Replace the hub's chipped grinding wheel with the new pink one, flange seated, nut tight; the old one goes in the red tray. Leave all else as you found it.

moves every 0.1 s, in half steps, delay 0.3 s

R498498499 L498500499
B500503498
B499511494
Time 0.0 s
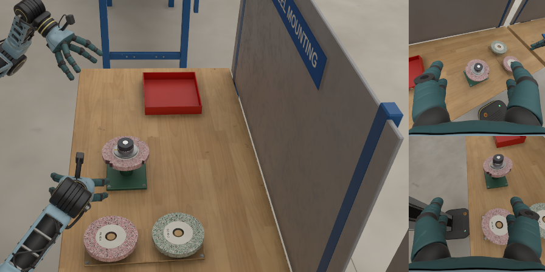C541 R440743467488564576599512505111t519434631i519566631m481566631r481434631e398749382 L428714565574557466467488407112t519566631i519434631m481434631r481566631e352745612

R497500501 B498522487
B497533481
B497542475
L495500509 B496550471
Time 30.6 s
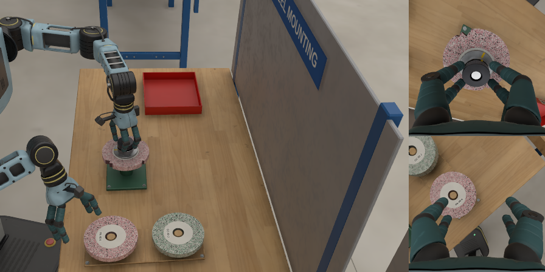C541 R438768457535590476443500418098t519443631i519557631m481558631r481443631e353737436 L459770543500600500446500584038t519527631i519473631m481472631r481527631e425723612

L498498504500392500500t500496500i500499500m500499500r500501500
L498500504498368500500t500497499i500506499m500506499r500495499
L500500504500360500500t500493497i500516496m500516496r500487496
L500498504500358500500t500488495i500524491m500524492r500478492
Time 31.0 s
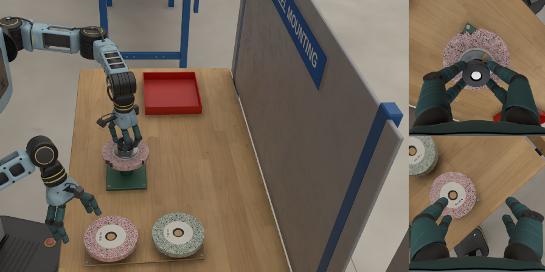C541 R438768457535590476443500418098t519443631i519557631m481558631r481443631e353737436 L459770543500600500425500566033t519523631i519474631m481473631r481524631e425724612

L498498504500358500500t499486495i500525491m500524492r500477491
L498498504498358500500m500522492
L496498504498358500500i500523492m500521493
L496498504500358500500
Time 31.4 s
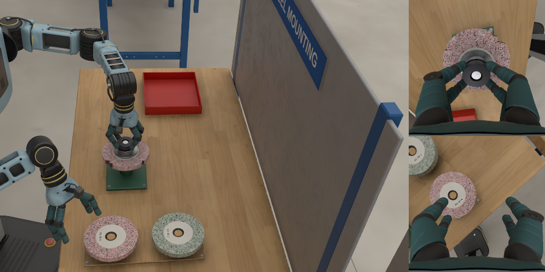C541 R438768457535591476443500418098t519443631i519557631m481558631r481443631e353737436 L459771543500600500401500485029t519522630i519476631m481477630r481523631e425725612

L496498506500358500500
L496498506500358500500
L496498506500358500500
L496498506500358500500e500512492
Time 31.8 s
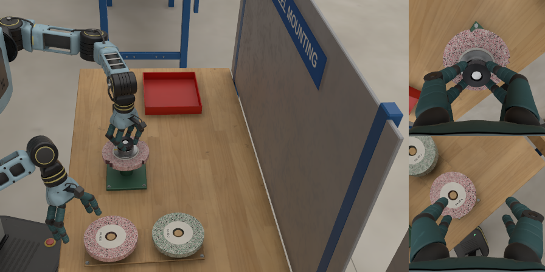C541 R438768457535591476443500418098t519443631i519557631m481558631r481443631e353737436 L459771543500600500449500414029t519522630i519477631m481477630r481523631e425725612

L496498504500358500500
L496498504500358500500
L496498504500358500500
L496498504500358500500
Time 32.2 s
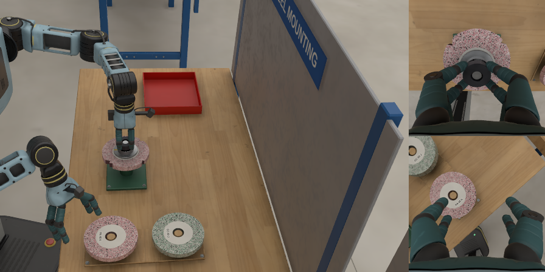C541 R438768457535591476443500418098t519443631i519557631m481558631r481443631e353737436 L459770543500600500534500406029t519522630i519477631m481477630r481523631e425727612

L496498504500358500500
L496498504500358500500
L496498504500358500500
L496498504500358500500
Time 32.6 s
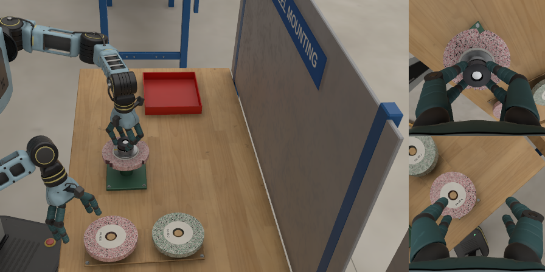C541 R438768457535591476443500418098t519443631i519557631m481558631r481443631e353736436 L459770543500600500594500467029t519522630i519477631m481477630r481523631e425728611

L496498504500360500500
L496498504500360500500
L496498504500358500500
L496498504498358500500
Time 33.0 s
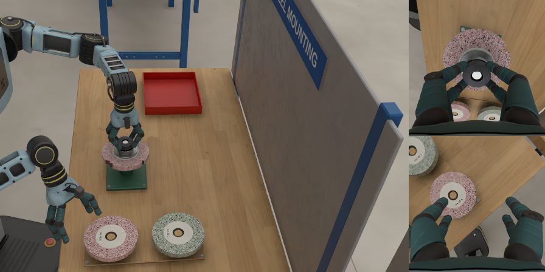C541 R438768457535591476443500418098t519443631i519557631m481558631r481443631e353737436 L459770543500600500585500552029t519522630i519477631m481477631r481523631e425729611

L496498504498366500500
L496498504500408500500e498512492
L496498504500454500500
hold
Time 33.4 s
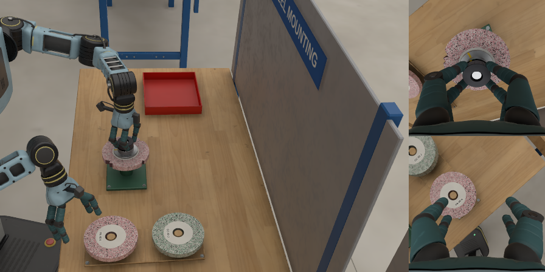C541 R438768457535590476443500418098t519443631i519557631m481558631r481443631e353736436 L459770543500600500514500599029t519522630i519477631m481477631r481523631e425731611

hold
hold
Lt500490497i500517494m500516495r500483494
L496498504500504500500t500497499i500506498m500506498r500494498
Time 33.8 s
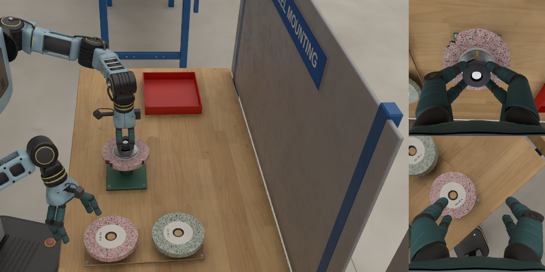C541 R438768457535590476443500418098t519443631i519557631m481558631r481443631e353737436 L459770543501600500484500599029t519522630i519477631m481477631r481523631e424732610

L496498504500514500500t500501500i500499500m500499500r500501500
L496498504500534500500t500503500i500497500m500497500r500503500
L496498504500572500500t500505500i500496500m500496500r500505500
L496498502500608500500t499507500i500495500m500494500r500507500
L498498502500630500500m500495500
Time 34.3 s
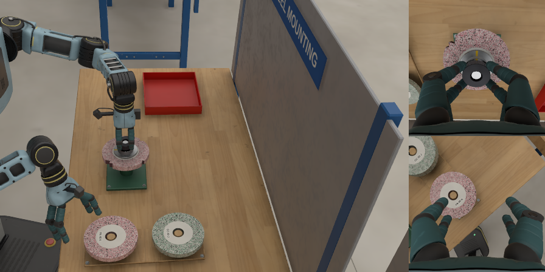C541 R438768457535590476443500418098t519443631i519557631m481558631r481443631e353737436 L459770543501600500491500600033t519523630i519474631m481474631r481524631e424732610

L498498502500638500500m500497500r500503500
L500500502500638500500t500501501i500499500m500499500
L498500504500640500500t500501501
L498498504500640500500m500501500
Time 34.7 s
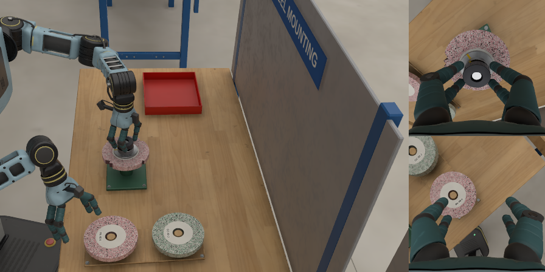C541 R438768457535590476443500418098t519443631i519557631m481558631r481443631e353737436 L459770543500600500560500580044t518530630i519470631m481469631r481530631e425730611

L498498502500640498500
L498498502500638498500
L498498502500638498500
L498498502500638500500
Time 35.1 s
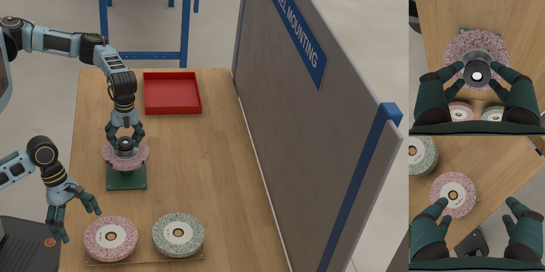C541 R438768457535590476443500418098t519443631i519557631m481558631r481443631e353737436 L459770543500600500600500505045t518531631i519470631m481469631r481530631e425728611

L498500502500640500500
L498500502500640500500
L498498504500640498500
L498498504500638498500
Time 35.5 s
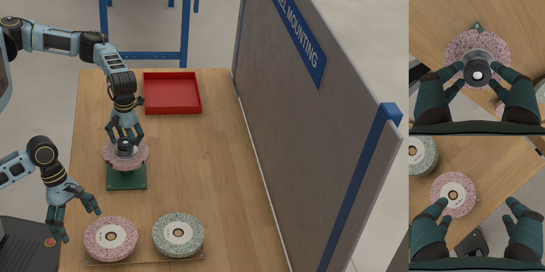C541 R438768457535590476443500418098t519443631i519557631m481558631r481443631e353737436 L459770543500600500569500428045t518531631i519470631m481469631r481530631e425727611

L498498502500638500500
L498498502500638500500
L498500502500632500500
L498500504500592500500
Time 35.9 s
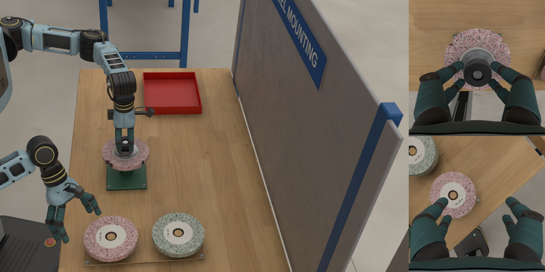C541 R438768457535590476443500418098t519443631i519557631m481558631r481443631e353737436 L459770543500600500489500401045t518531631i519470631m481469631r481530631e425725612

hold
hold
L498498502
hold
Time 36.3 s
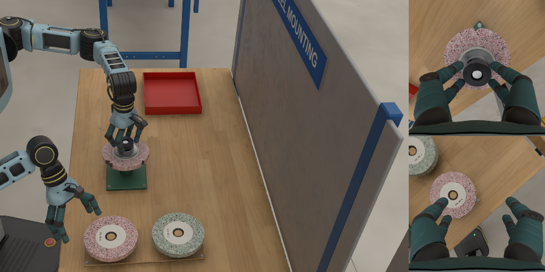C541 R438768457535590476443500418098t519443631i519557631m481558631r481443631e353737436 L459770543500600500434500425045t518531631i519470631m481469631r481530631e425725612

Lt500495500i500505500m500505500r500496500
hold
L498498502500498500500t500495500m500505500r500496500
L498498502500486500500t500495500i500505500m500505500r500496500
L498498502500468500500t500499500i500505500m500505500r500496500
L498500502498430500500i500499500m500505500r500496500
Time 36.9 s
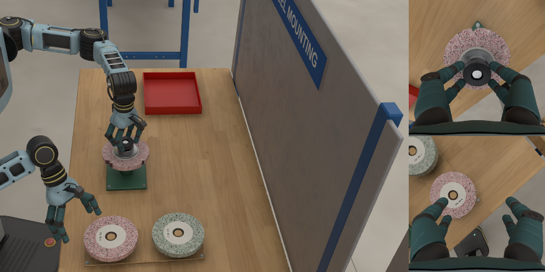C541 R438768457535590476443500418098t519443631i519557631m481558631r481443631e353737436 L459770543500600500434500425038t518527631i519473631m481473631r481528631e425725612

L496500502498396500500i500499500m500499500r500496501e500514496
L496500504500372500500t500493498i500508498m500508498r500493499
L498500504500366500500t500487496i500519494m500517494r500485495
L500498504500362500500t500482494i500526491m500524491r500480492
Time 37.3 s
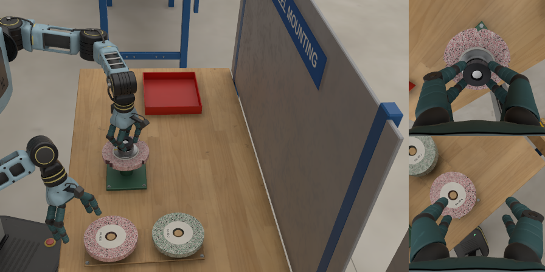C541 R438768457535590476443500418098t519443631i519557631m481558631r481443631e353737436 L459770543500600500457500410036t518526632i519474631m481475631r481525631e425725612

L498498504500362500500i500524491m500521492r500480492
L498498504500362500500
L498498504500362500500
L498498506500362500500t500484495
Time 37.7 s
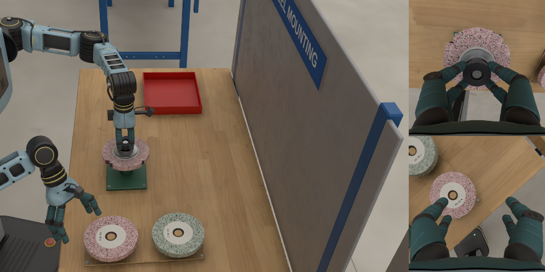C541 R438768457535591476443500418098t519443631i519557631m481558631r481443631e353737436 L459770543500600500538500407033t519525631i519476631m481478630r481522631e425727612

L498498506500362500500
L498498506500362500500
L498498506500362500500
L496498506500364500500
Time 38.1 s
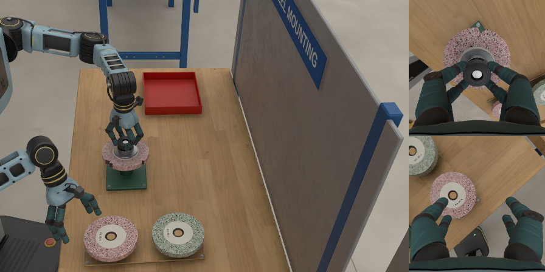C541 R438768457535591476443500418098t519443631i519557631m481558631r481443631e353737436 L459770543500600500595500468032t519525631i519476631m481478630r481522631e425728611

L496498506500364500500
L496498506500362500500
L494496506498362500500
L494494506498362500500
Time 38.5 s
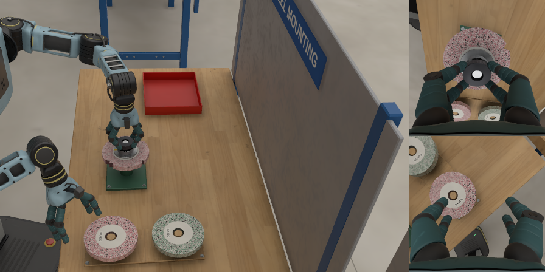C541 R438768457535591476443500418098t519443631i519557631m481558631r481443631e353737436 L459770543501600500586500551032t519525631i519476631m481478630r481522631e425729611

L494490506498370502500e498512494
L494490506500410502500
L494492504500456500500
hold
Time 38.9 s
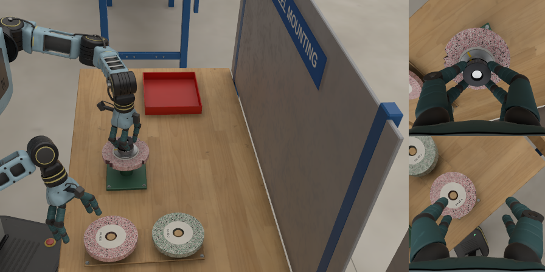C541 R438768457535591476443500418098t519443631i519557631m481558631r481443631e353737436 L459770543501600500518500598032t519525631i519476631m481478630r481522630e425731611

hold
hold
L492476504
L488458510500506500500t499486496i500521493m500518494r500483494
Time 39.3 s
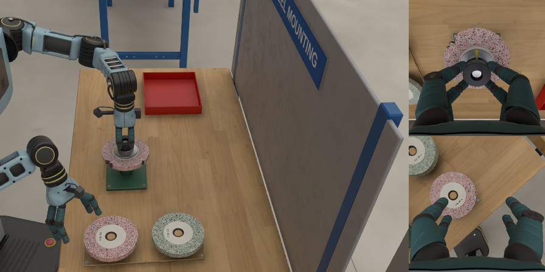C541 R438768457535591476443500418098t519443631i519557631m481558631r481443631e353737436 L459769543501600500488500599032t519525631i519476631m481478630r481521630e424731610

L464456538500524500500m501517494e504472546
L440470572500546500500t499487496i501520493r501484494e502466594
L420494598500562502500t500487497m501516495e494466626
L414516606500572502500i501520494m501516495r501485495e484484624
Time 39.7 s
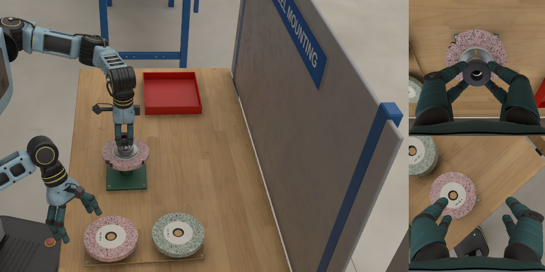C541 R438768457535590476443500418098t519443631i519557631m481558631r481443631e353737436 L457764545501600500493500600033t519525631i519476631m481478630r481521630e425729613

L418546598502578504500
L426574586502582502500i501519494r501485495
L440598568502580502500t499488497i501519494m501515495r501486495
L452616554502576502500i501518494m501514495r501487495
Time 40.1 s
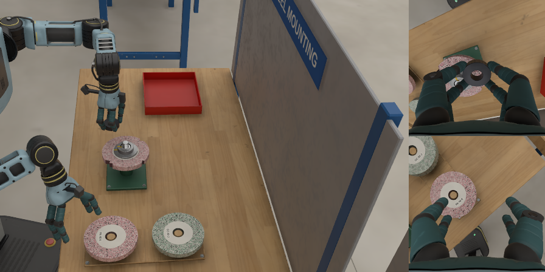C541 R438768458535590476443500418098t519443631i519557631m481558631r481443631e353737436 L443766562502600499534500594033t519525631i519476631m481478631r481522630e423726635

L466618538502562502500t499489497i501517495m501513496r501488496
L476612526502546502500i501517495m501513496r501488496
L486594514500526502500i501517495m501513496r501488496
L492574508500512500500i501517495m501513496r501488496
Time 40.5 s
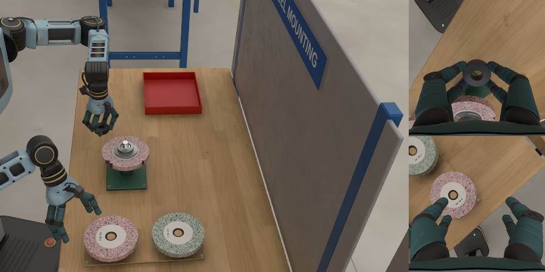C541 R438768457535590476443500418098t519443631i519557631m481558631r481443631e353737436 L434786572501600500572500569033t519525631i519476631m481478631r481522630e417734647

L496550504
L498530502
L498516500
hold
